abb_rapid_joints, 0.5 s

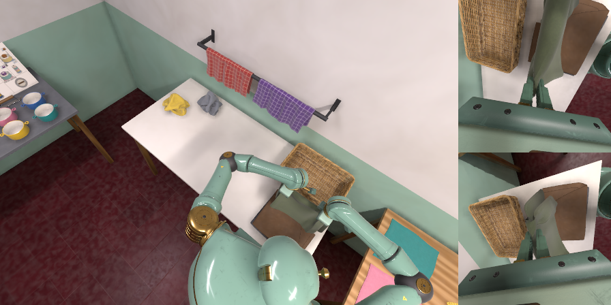R joints 100 31 -93 112 112 -104 24, 458 -95 319, 26 0 -97, -97 0 -26, 8. L joints 77 25 -66 111 117 -138 39, 455 87 317, 26 1 -97, -97 0 -26, 8. Torso joints 399. Base. Camera -61 89 1288, 42 29 -86, 64 -77 6
T_ROB_R: MoveAbsJ [100.0,30.8,-92.6,111.8,112.2,-103.9,24.4], vmax, fine, tool0;
T_ROB_R: g_MoveTo 8.4;
T_ROB_L: MoveAbsJ [76.9,24.9,-66.1,111.2,117.4,-138.1,38.7], vmax, fine, tool0;
T_ROB_L: g_MoveTo 8.4;
Set_torso [398.9];
Set_base [0.0,0.0,0.0];

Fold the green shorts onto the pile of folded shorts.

T_ROB_R: MoveAbsJ [100.1,30.8,-92.6,111.9,112.1,-103.9,24.5], vmax, fine, tool0;
T_ROB_R: g_MoveTo 4.7;
T_ROB_L: MoveAbsJ [77.0,24.9,-66.2,111.3,117.4,-138.1,38.8], vmax, fine, tool0;
T_ROB_L: g_MoveTo 4.0;
Set_base [0.0,0.3,0.0];
